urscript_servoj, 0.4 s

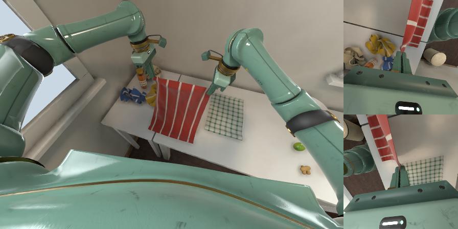R joints 59 25 -50 99 114 -135 28, 470 -111 296, 3 16 -99, 98 -18 0, 2. L joints 86 35 -83 84 124 -104 -19, 518 160 315, -3 -18 -98, -98 18 0, 2. Torso joints 420. Base. Head 8 60. Camera 107 9 685, 50 7 -87, 14 -99 0
servoj([1.0300, 0.4349, -0.8767, 1.7289, 1.9930, -2.3547, 0.4919]) # right
rq_move(250) # right
servoj([1.5008, 0.6062, -1.4440, 1.4726, 2.1643, -1.8099, -0.3350]) # left
rq_move(250) # left
set_torso([0.420])
set_base([0.000, 0.000, 0.0000])
set_head([0.1401, 1.0461])

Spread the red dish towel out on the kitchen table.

servoj([0.9235, 0.3808, -0.8063, 1.6458, 1.7450, -2.2707, 0.3011]) # right
rq_move(255) # right
servoj([1.4171, 0.5552, -1.4220, 1.3758, 2.0123, -1.7084, -0.4323]) # left
rq_move(255) # left
